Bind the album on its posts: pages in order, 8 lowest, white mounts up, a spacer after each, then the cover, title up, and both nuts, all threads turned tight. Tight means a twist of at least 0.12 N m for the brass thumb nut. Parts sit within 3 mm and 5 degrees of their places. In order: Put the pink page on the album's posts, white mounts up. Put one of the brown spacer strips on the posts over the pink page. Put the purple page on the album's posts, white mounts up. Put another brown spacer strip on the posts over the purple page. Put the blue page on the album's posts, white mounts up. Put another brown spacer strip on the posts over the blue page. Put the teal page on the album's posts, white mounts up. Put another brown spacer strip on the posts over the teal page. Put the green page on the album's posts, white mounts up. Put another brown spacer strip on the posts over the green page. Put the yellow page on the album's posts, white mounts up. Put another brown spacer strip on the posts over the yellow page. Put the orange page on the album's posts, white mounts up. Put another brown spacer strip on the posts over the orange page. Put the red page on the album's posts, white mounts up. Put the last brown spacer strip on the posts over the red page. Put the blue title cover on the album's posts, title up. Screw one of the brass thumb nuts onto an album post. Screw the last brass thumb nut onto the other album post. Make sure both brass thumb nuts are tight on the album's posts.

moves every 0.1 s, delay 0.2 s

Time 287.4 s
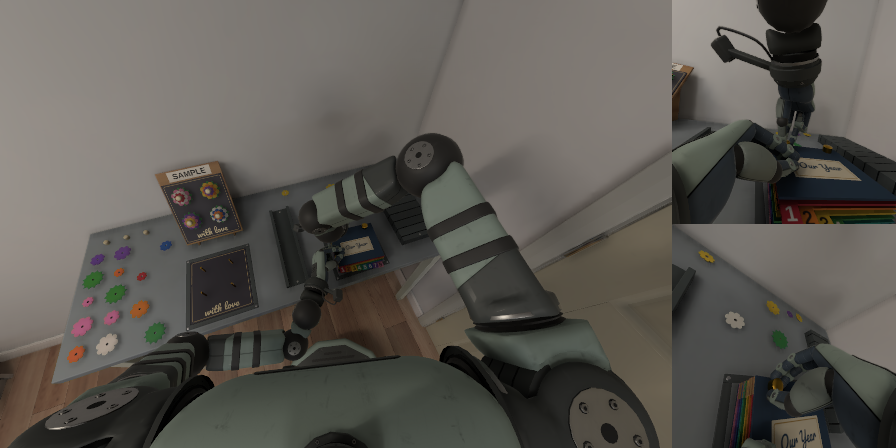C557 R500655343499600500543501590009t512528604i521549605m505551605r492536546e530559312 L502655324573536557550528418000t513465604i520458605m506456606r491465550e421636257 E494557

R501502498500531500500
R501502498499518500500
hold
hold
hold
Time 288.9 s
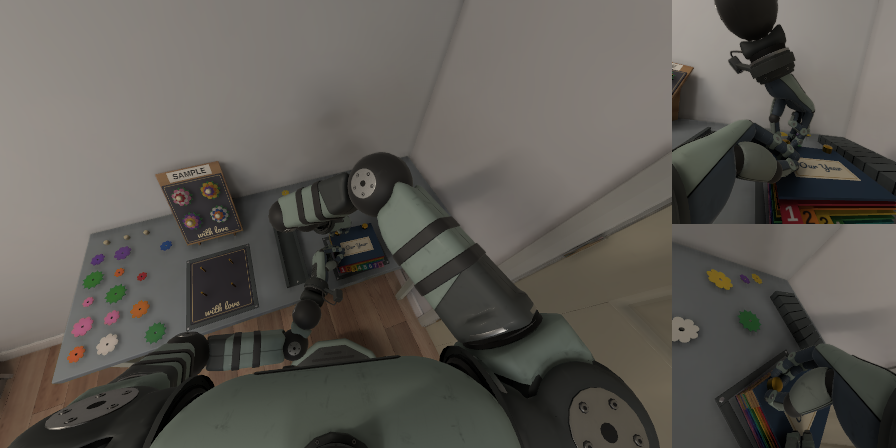C557 R500655343500600500581500559016t513525604i522553605m505554605r492536546e516561306 L502655324573536557550528418000t513465604i520458605m506456606r491465550e421637257 E494557

R501499500500459500500i499501501r500499505
R501499501500462500500
R501499501500465501500m500499500r500499504
R501498500500468501500i500499500
R501499500500469500500
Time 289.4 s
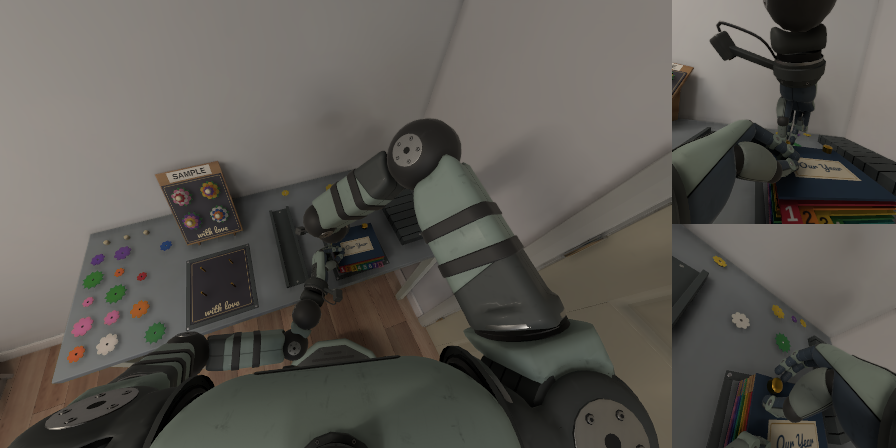C557 R500655343500600499521500598028t512519604i520560605m506560605r492534553e529551310 L502655324573536557550528418000t513465604i520458605m506456606r491465550e421636257 E494557

R500499500500469500500
R500499501500468500500
R500499500500468501500
R500499500500469501500
R500499500500469501500
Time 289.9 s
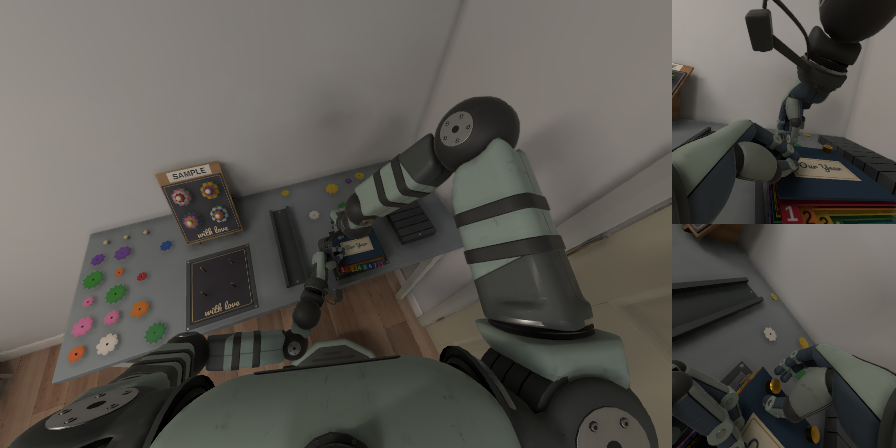C557 R500654343501600499465501594028t512519604i520559606m506559605r492533555e543546311 L502655324573536557550528418000t513465604i520458605m506456606r491465550e421636257 E494557

R499499500500467500500
R499499500500464500500
R499499500500460500500e511509503
R500500499500458501500
R499500499500454501500
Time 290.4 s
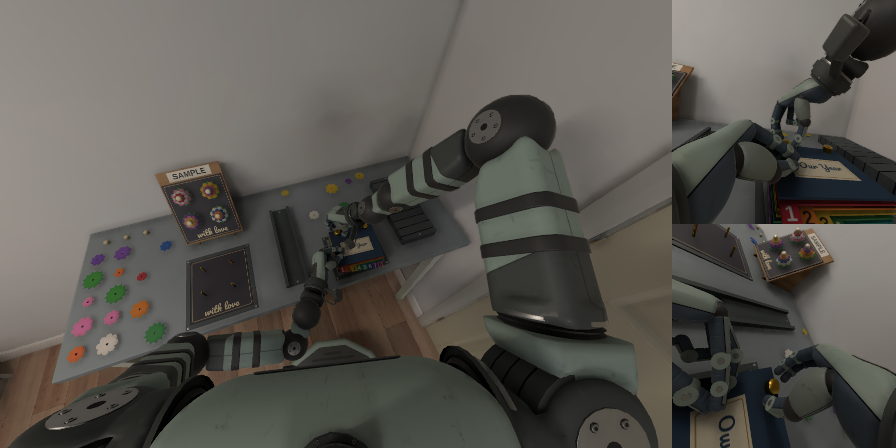C557 R500654344501600499419501558027t512519604i520559606m506559605r492533555e552546312 L502655324573536557550528418000t513465604i520458605m506456606r491465550e421636257 E494557

R499500499500451500500
R499500499500448500500
R500500498500446501500
R500501498500445501500
R500500498500445500500
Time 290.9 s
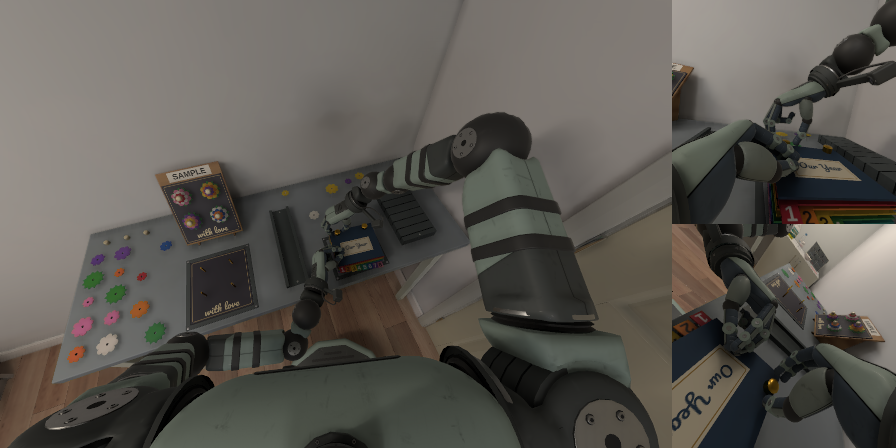C557 R500654344501600500403501478027t512519604i520559606m506559605r492533555e550554314 L502655324573536558550528418000t513465604i520458605m506456606r491465550e421636257 E494557

R500500498500446500500
R500500498500447500500
R501501498500447500500
R501500498500445500500e469532489
R501500499501445500500
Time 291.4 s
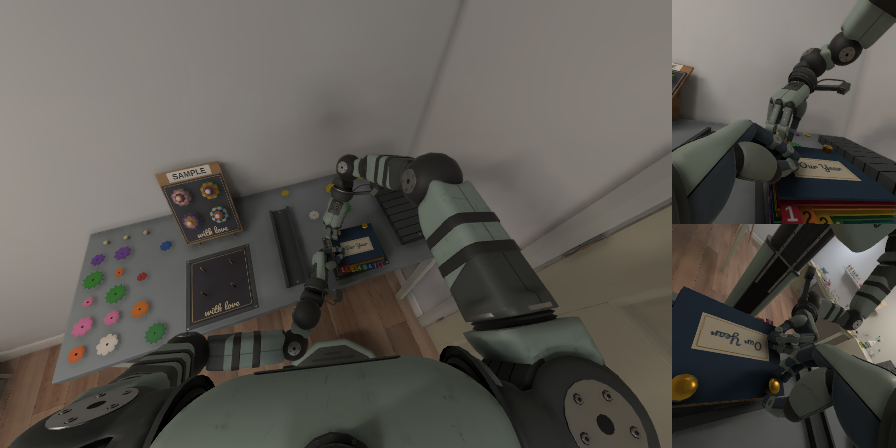C558 R500654343500600500465500406027t512519604i520559606m506559605r492533555e536572315 L502655324573536557550528418000t513465604i520458605m506456606r491465550e421636257 E494557

R501499499501447500500
R501500499500456500500
R501500499500467500500
R502500499500482500500
hold
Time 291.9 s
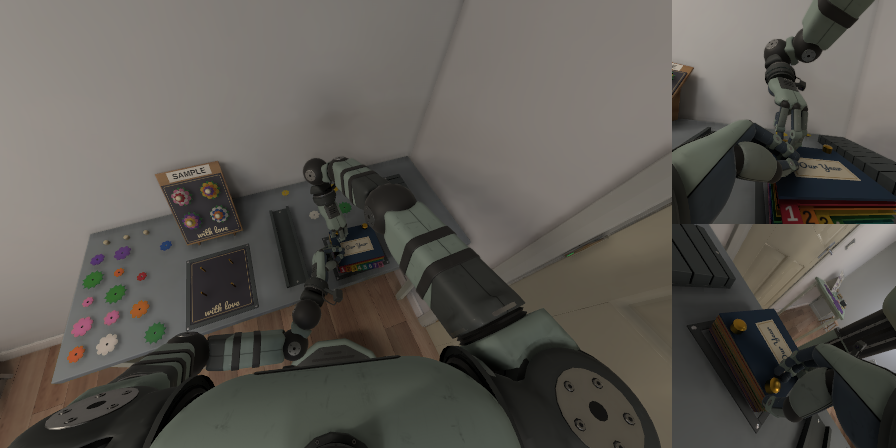C558 R500654343500600500555500416027t512519604i520559606m506559605r492533555e522582309 L502655324573536557550528418000t513465604i520458605m506456606r491465550e421636257 E494557

R501499499500499500500
hold
hold
R501500499t501501500i500498500m500499500
R501501499501501499500t501504500i500494500m500495500
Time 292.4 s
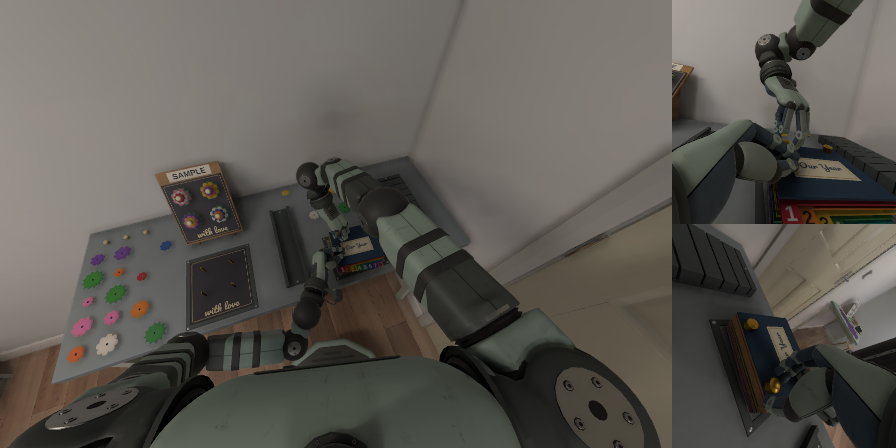C558 R500654343500600500568500427027t512519604i520559606m506559605r492533555e520582308 L502655324573536557550528418000t513465604i520458605m506456606r491465550e421636257 E494557

R502501500
Rt500504500i500494499m500495500
Rt500503500i500494499m500495500
R501500499500501500500t500503500i500495500m500495500
R500500499500506500500t500503500i500498500m500495500
R500500499500512500500t500499500i500502500m500497500
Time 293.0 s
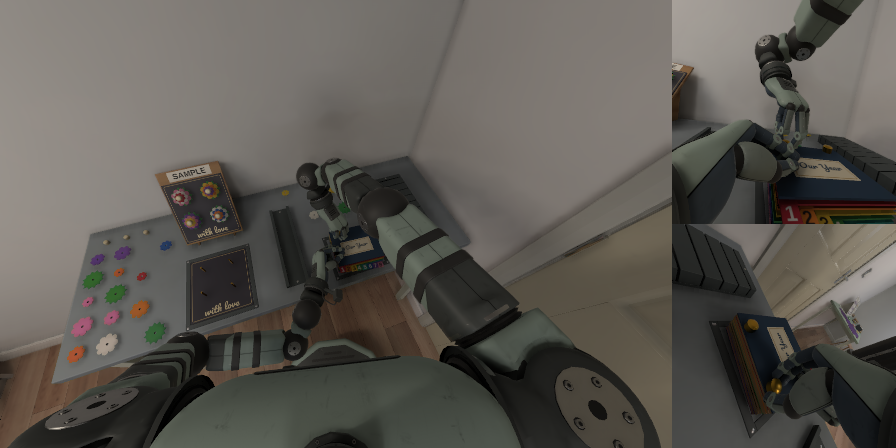C558 R500654343501600501567500426016t513524604i520552605m505553605r492533555e520583308 L502655324573536557550528418000t513465604i520458605m506456606r491465550e421636257 E494557

R501500500500527500500t500508498i499496498m500497498r500500499
R501500500500542500500t501517495i498491497m499493496r500500498
R501500500500551500500t502523492i498487496m499490495r500500497
R501499500500553500500i498489496
R501499500500554500500t504522491i498489496m499489495r500500498
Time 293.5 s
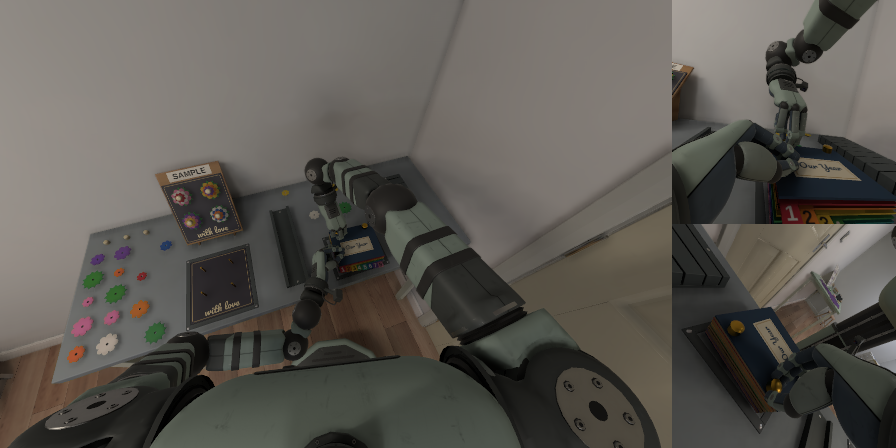C557 R500654343501600501535500407012t512526604i520550605m505550605r492533555e524582311 L502655324573536557550528418000t513465604i520458605m506456606r491465550e421636257 E494557

R500499500500553500500r500500498
R500499500500554500500r500500498
R501499500500554500500r500500498
R501499500500554500500
R501499500500553500500i497489496r500500498
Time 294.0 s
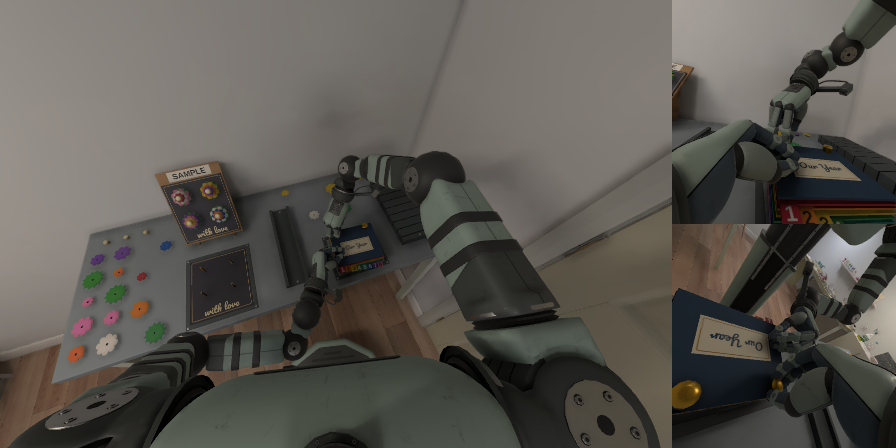C558 R500655343501600500443500418009t511527604i520549605m504549605r492534551e540567315 L502655324573536558550528418000t513465604i520458605m506456606r491465550e421636257 E494557

R501500500500552499500
R501500500500551499500
R501500500501549500500i498488495m501489495r500501499
R501500500501546500500e512488496
R501500500500543499500
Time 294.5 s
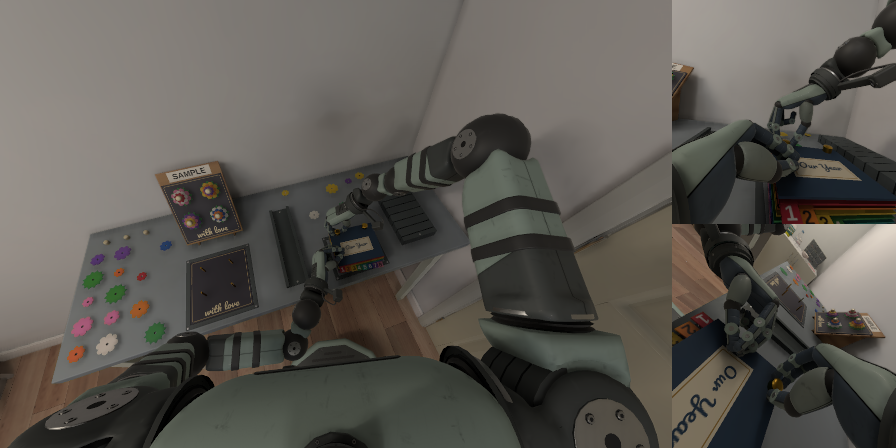C557 R500655343500600498400500499009t512527604i520550605m504550605r492534549e552552314 L502655324573536557550528418000t513465604i520458605m506456606r491465550e421636257 E494557

R501500500500540499500
R501500500500537499500t505520492r500501499
R502500500500535500500
R502500500500532500500
R502501500500531499500t508520492m499486493r499501499
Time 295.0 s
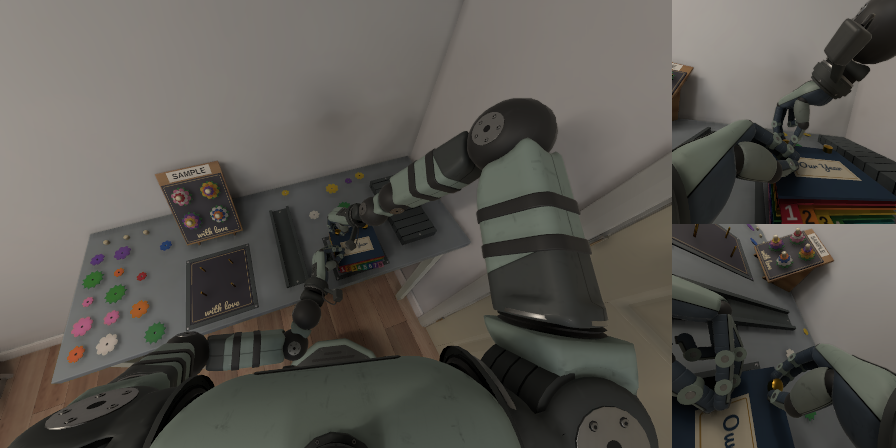C558 R500655343500600499427500568010t510528604i520549605m505551605r492535548e553547312 L502655324573536557550528418000t513465604i520458605m506456606r491465550e421636257 E494557

R502501499500531499500
R501501499500531499500
R501501499500531499500
R501500498499531499500
R501500498499532500500t511520492i497488495m499487494
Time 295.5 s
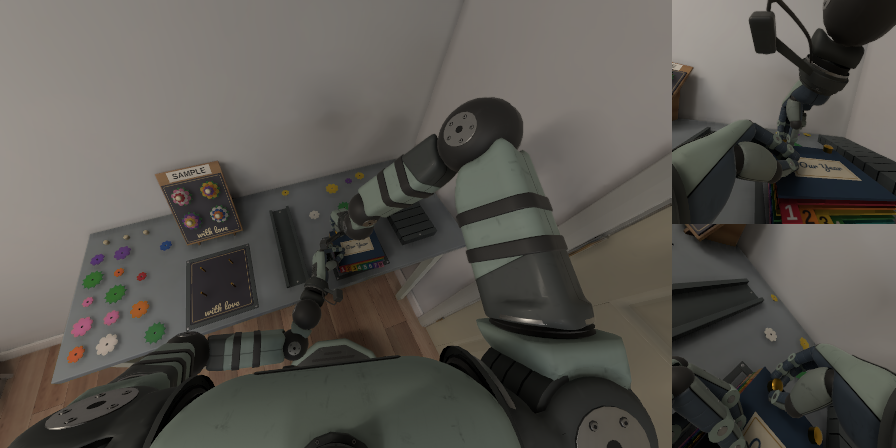C558 R501655343499600500475500597009t509528603i520549605m506551605r491536546e542547311 L502655324573536557550528418000t513465604i520458605m506456606r491465550e421636257 E494557

R501500498499534500500
R501501498500536499500t513520492e474518497
R502501498500538499500
R502500498499543500500
R502501498499546500500
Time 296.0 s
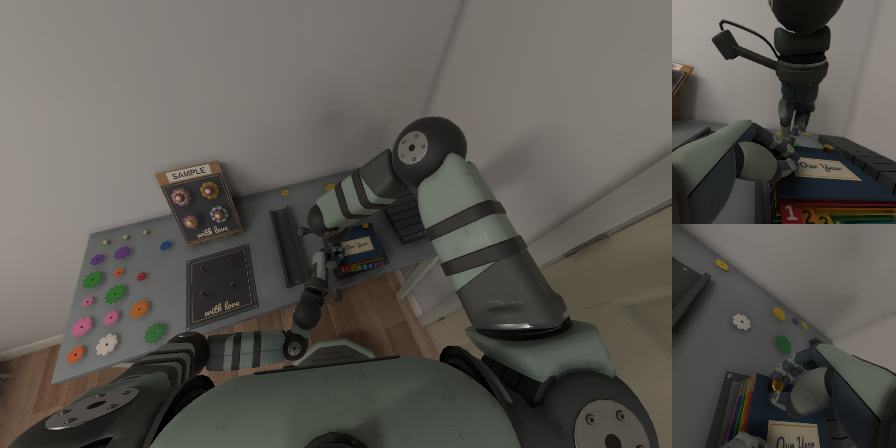C558 R500655343499600500531500595009t508528603i521548605m505551605r491536546e528553310 L502655324573536557550528418000t513465604i520458605m506455607r491465550e421636257 E494557

R502501497499540499500e473518490
R502501496499531499500e476512489
R503501495499518500500t504521492i498492497m499484493e486507493
Rt495515494m500488495
hold
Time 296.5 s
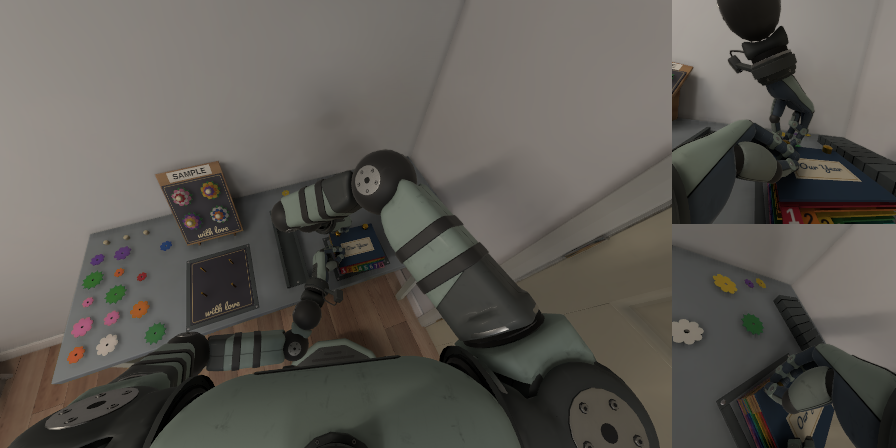C558 R500655343500600501584499554000t521534602i519543603m505549605r491536546e515562306 L503655324574536557550528418000t513465604i520458605m506458605r491465550e422637256 E494557

Ri498492497m501493497
Rt495509496
R498501497t494503499i499496498m500498498r501499502
Rt492490503i501506501m501508501r501498505
Rt491480505i501513501m501515502
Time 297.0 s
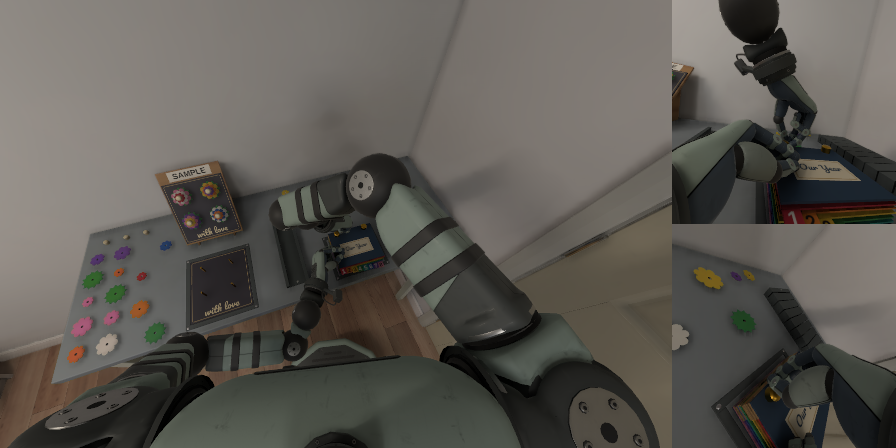C558 R501655343500600502587499549000t523540600i519545604m504543604r491536546e514562306 L502655324573536557550528418000t513465604i520458605m506458605r491465550e421636257 E494557

Rt490478505i501513501m501515502r500498506
R499501496t488476504m500509501r500500505
Rt487477502i500504500r500500504
Rt485476502
Rt483475502
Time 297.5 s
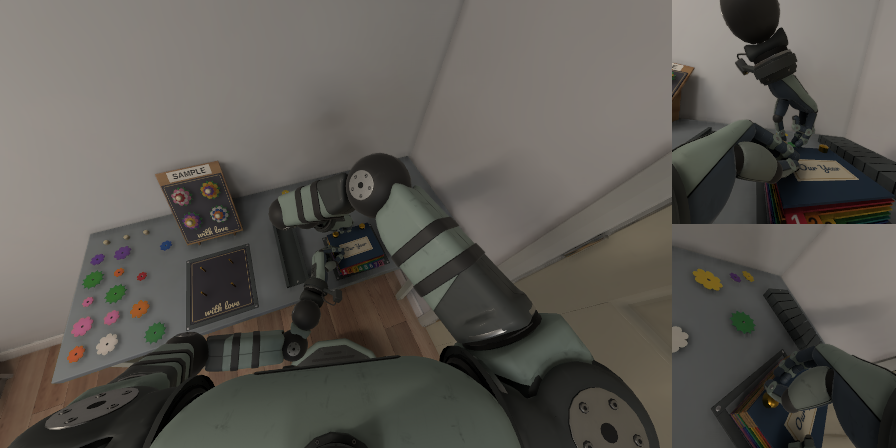C558 R501654344500600502588499548014t521532602i520558606m505559605r492533554e514562306 L502655324573536557550528418000t513466605i520458605m505460604r491465550e421636257 E494557

R496503493t482475501
Rt481473501
R495503491t480473500 Lm499499501
R495503490t479471499
R495503489t478471499 Lt501497498
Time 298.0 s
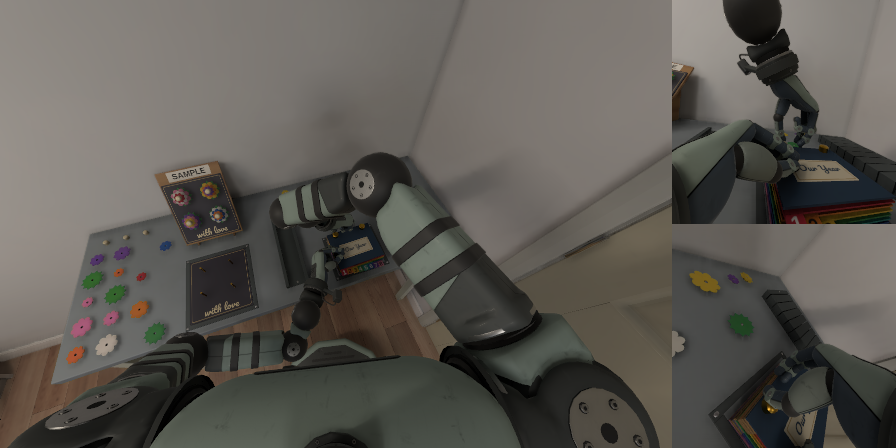C558 R501654344500600503588498548020t519527603i520559605m505559605r492534556e514562305 L502655324573537557550528418000t513466605i520459605m505461603r491465550e420636256 E494557

R494502488t477471498
R494502487t476470497 Lm500499502
R494503486t474470496
R497504490498496500500t477479494
R500501499499492500500t507510502 Lt500496499m500501500
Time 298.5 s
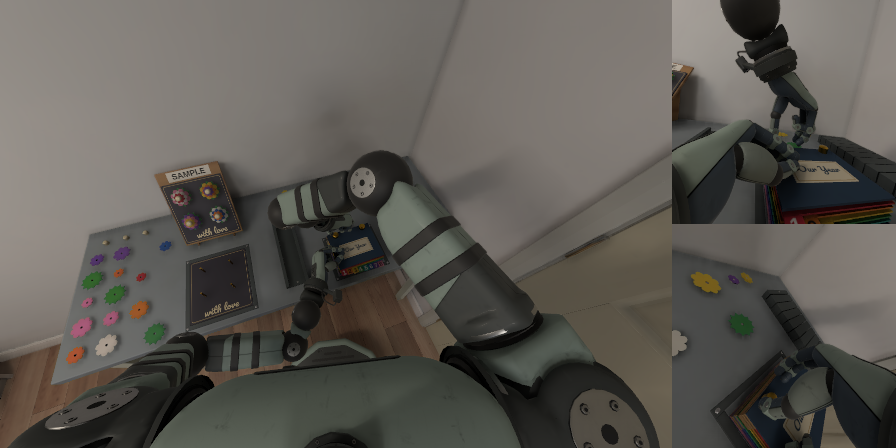C558 R500653342500600501588500548040t505506604i520559605m505559605r492534556e514561305 L502655324573536557550528418000t513466604i520459605m505460603r491465550e420636256 E494557

R501501502499479501500t516521504
R501500502500466501500t517521503 Lm500501500
R501499500500458501500e526481509
R501499499500456500500t505505500
R501499500500459501500t502502500e532485509
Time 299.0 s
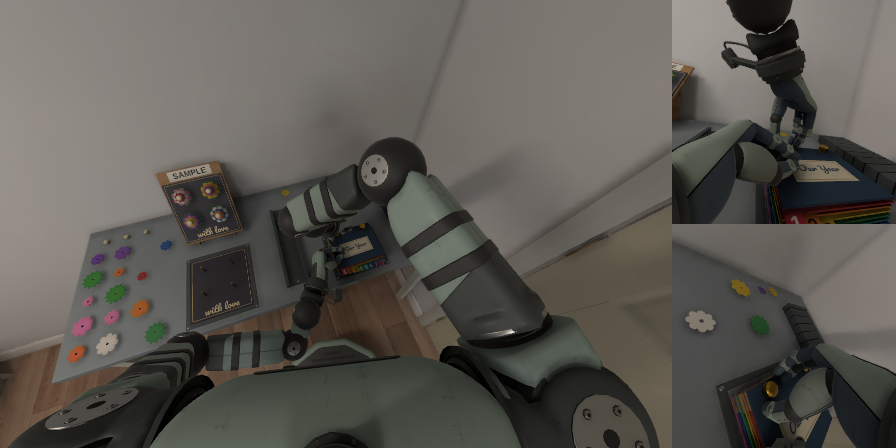C557 R500654342499600501565500576031t510516605i520559605m505559605r492534556e518557307 L502655324573536557550528418000t513465604i520459605m505460604r491465550e421636257 E494557

R501499501500463501500
R501500501500467500500e524486503
R501500501500469500500
R500499500500469500500
R500499501500469501500
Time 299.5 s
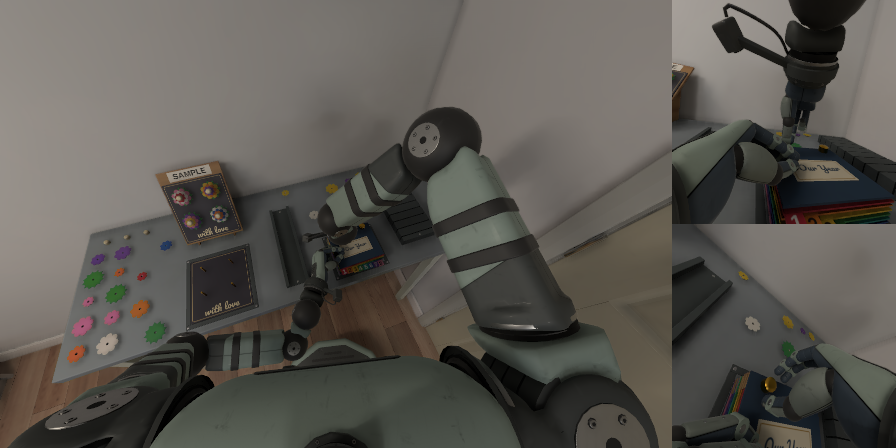C557 R500654342500600500502500600027t512519604i520559605m505559605r492534556e532548310 L502655324573536557550528418000t513465604i520459605m505460604r491465550e420636257 E494557

R501500501500469501500
R501500500500469500500
R500499500500468500500
R499499500500467500500
R499499500500466501500
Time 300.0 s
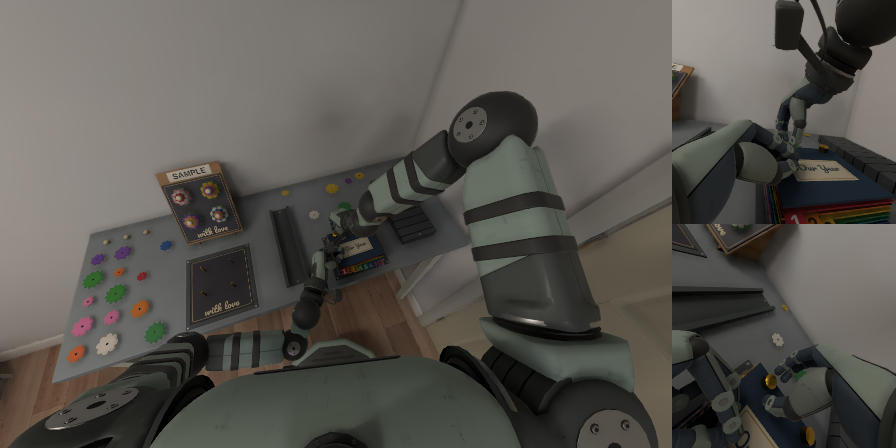C557 R500654342500600499449500586027t512519604i520559605m505559605r492534556e546544311 L502655324573536557550528418000t513465604i520459605m505460604r491465550e420636257 E494557

R499500500500465501500
R500500500500461500500
R500500500500458500500
R500500500500454500500
R500500500500451500500
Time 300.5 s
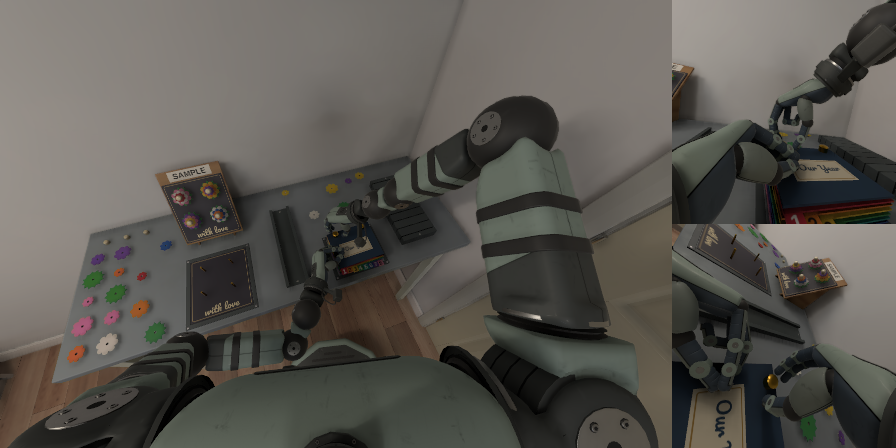C557 R500653342500600499407501538027t512519604i520559605m505559605r492534556e553546312 L502655324573536557550528418000t513465604i520459605m505460604r491465550e420636257 E494557

R500501499500449500500
R499501498499448501500
R500501498499446500500
R500501499500445500500
R500501499500445500500
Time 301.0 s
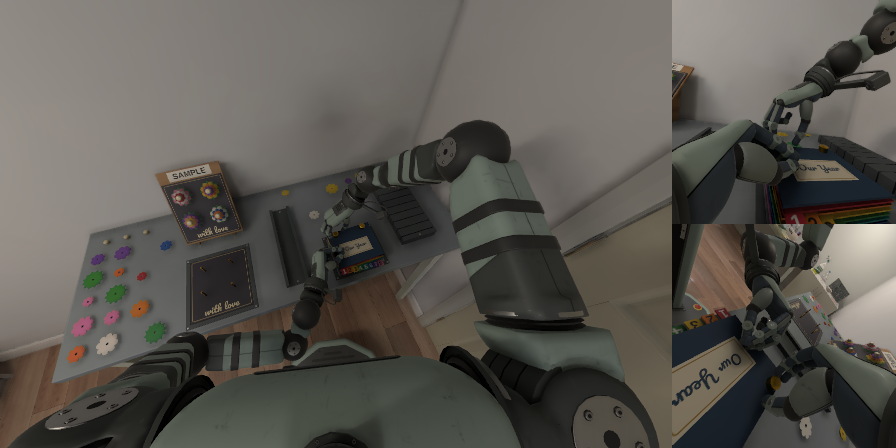C557 R500653342500600499413500451028t512519604i520560605m505559605r492534556e547556315 L502655324573536557550528418000t513465604i520459605m505460604r491465550e420636257 E494557

R501501499500445500500
R501501499500445500500
R501501499500445500500e470529489
R501501499500446500500
R501500499500449500500
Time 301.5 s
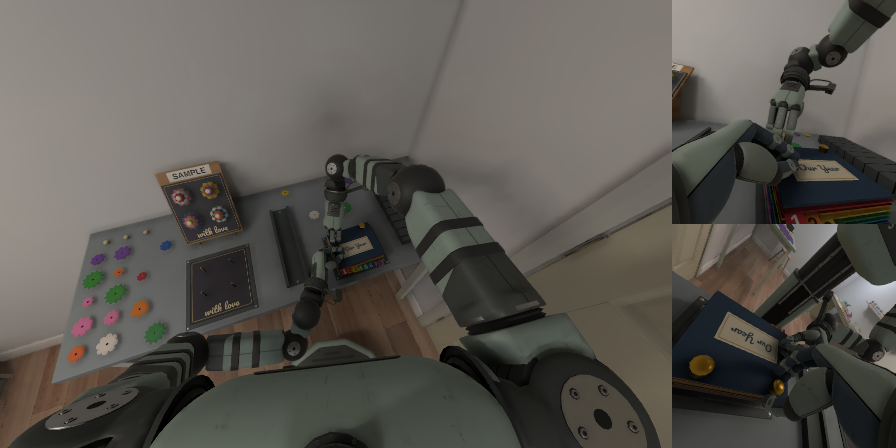C557 R500654342500600500495500400028t512519604i520560605m505559605r492534556e532575314 L502655324573536557550528418000t513465604i520459605m505460604r491465550e421636257 E494557

R501500499500457500500
R501500499500468500500
R501500500500482500500
hold
hold
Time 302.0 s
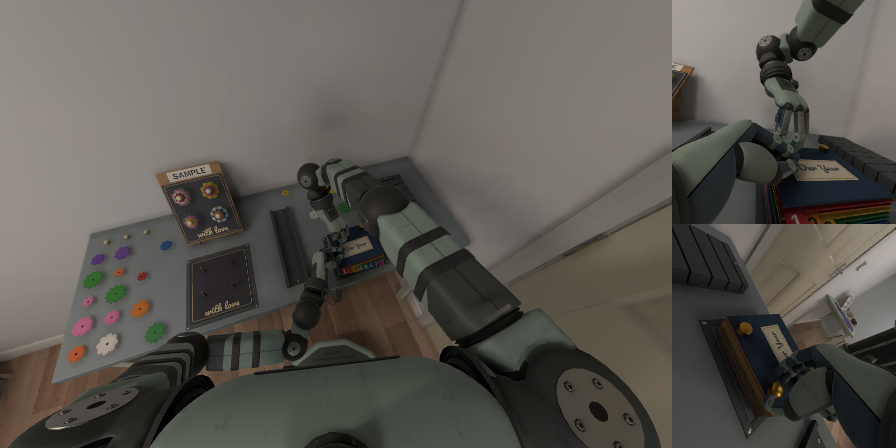C557 R500654342501600500565500424028t512519604i520560605m505559605r492534556e520581309 L502655324573536557550528418000t513465604i520459605m505459604r491465550e421636257 E494557

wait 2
R500500499t500501500i500498500m500498500
R499500499501500501500t500505500i500495500m500495500
R498500499i500495500m500495500
R498499499t500504500i500495500m500495500
R499500499500501500500t500504500i500495500m500495500
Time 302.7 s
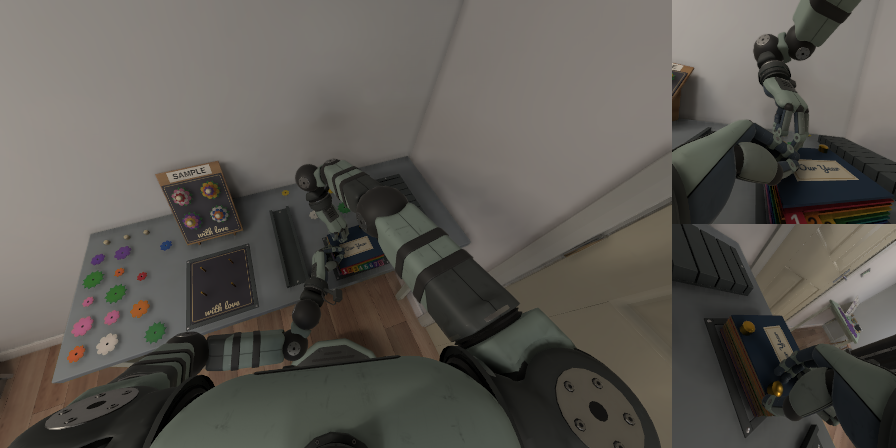C557 R499654342500600501567500426024t512520604i520558605m505557605r492534556e519582308 L502655324573536557550528418000t513465604i520459605m505459604r491465550e421636257 E494557

R500500499500504500500t500504500i500495500m500495500
R501500500500515500500t500504500i500494500m500495500
R501500500500527500500t500499500i500499500
R501500501500535500500t501507498i499496498m500497498r500500499
R501500501500539500500t503515495i499493497m500494496r500500497
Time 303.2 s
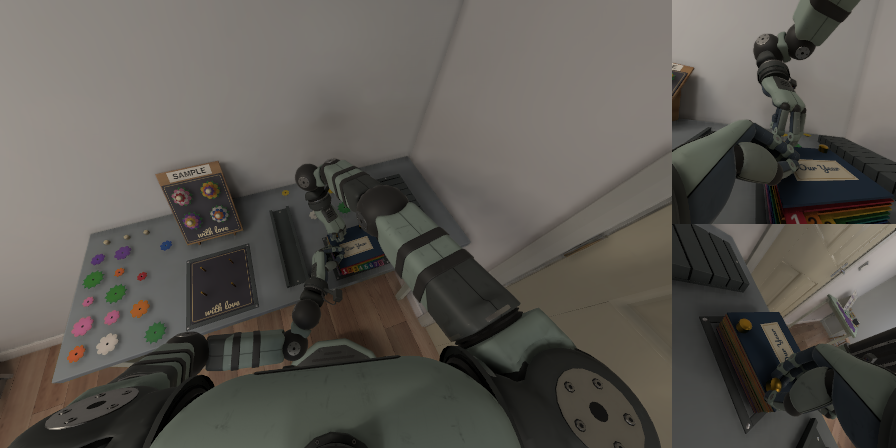C557 R499654342500600501560501420013t512525605i520552606m505551606r492534556e520581309 L502655324573536557550528418000t513465604i520459605m505459604r491465550e421636257 E494557

R501500501500540500500t503517494i499492497m500493496
R501500500500540500500t504513496i499494498
R501500500500541500500t505514496i498494498m499492497r500500498
R501500500500542500500t507515495i498493497m499491496r500500498
R501500500500542500500t507517494i498492497m499490495r500500498
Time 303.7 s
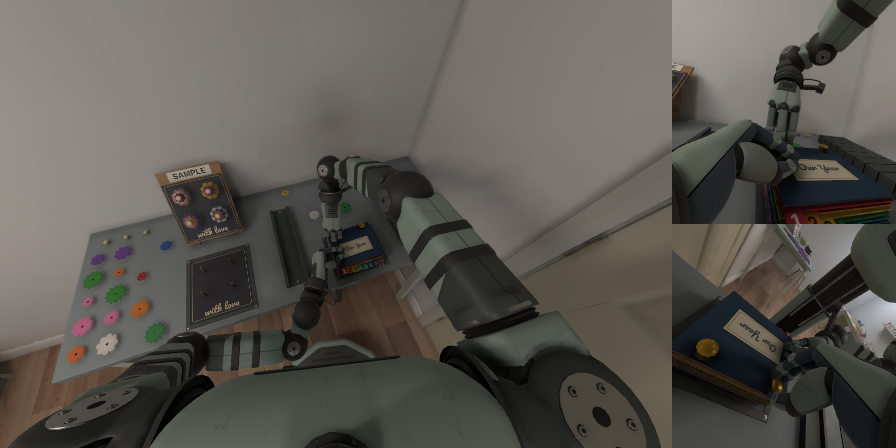C557 R499654342501600501496501400011t509527604i521550605m506551605r492534553e530576313 L502655324573536557550528418000t513465604i520459605m505459604r491465550e421636257 E494557

R500500500500541500500t508517494r500500498
R500499500500541500500i498494498m500490496r500500498
R501499500500542500500t509517494r500500498
R501499501500542500500
R501499501500541500500
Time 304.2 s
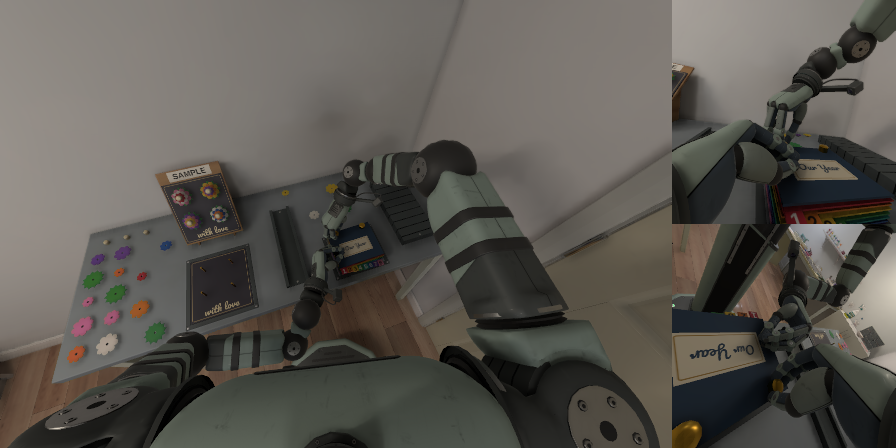C557 R499655342501600500429501429010t509527604i520548605m505551605r492534550e541563315 L502655324573536558550528418000t513465604i520459605m505459604r491465550e420636257 E494557

R501500500500542500500t512517494i498493497r500501499
R500500500500541500500
R500500501500533499500
R501500501501524499500t504517494i500497499r500501499
R501500501501513500500t496511496i500497499
